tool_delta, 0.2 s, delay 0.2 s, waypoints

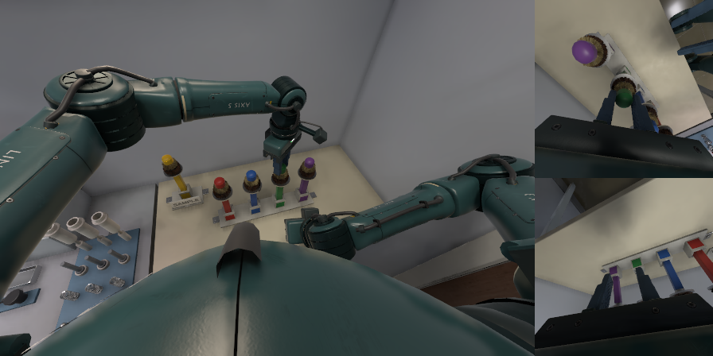R 91 483 236, -5 83 56, -100 0 -9, 41. L 39 413 374, 0 100 0, -56 0 -83, 28. Base. Head -6 51. Camera 617, 0 78 63, 100 0 0

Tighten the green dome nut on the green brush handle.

R500500500 L501500500500500612489 B500500500 E496499
